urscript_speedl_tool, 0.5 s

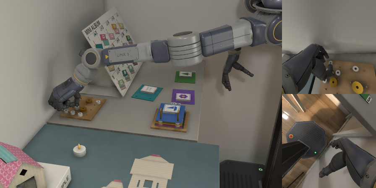R 463 640 1350, 62 76 -18, -76 64 9, 96, tips 15 -12 123, 21 106 124, 4 106 125, -13 107 122, -28 104 102. L -271 578 994, -6 98 19, 95 0 30, 12, tips 18 -28 107, 18 -66 108, 6 -43 75, -10 -40 66, -21 -39 60. Base. Camera 1401, 0 46 89, 100 0 0

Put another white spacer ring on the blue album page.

speedl(in_tool([0.000, 0.000, 0.000, 0.00, 0.00, 0.00]), a=5) # right
rq_move(0) # right
set_thumb([0.000, 0.000, 0.000]) # right
set_index([0.000, 0.000, 0.000]) # right
set_middle([0.000, 0.000, 0.000]) # right
set_ring([0.000, 0.000, 0.000]) # right
set_little([0.000, 0.000, 0.000]) # right
speedl(in_tool([-0.004, 0.001, 0.025, 0.00, 0.00, 0.00]), a=5) # left
rq_move(224) # left
set_thumb([0.000, 0.000, 0.000]) # left
set_index([0.000, 0.000, 0.000]) # left
set_middle([0.000, 0.000, 0.000]) # left
set_ring([0.000, 0.000, 0.000]) # left
set_little([0.000, 0.000, 0.000]) # left
set_base([0.000, 0.000, 0.000])
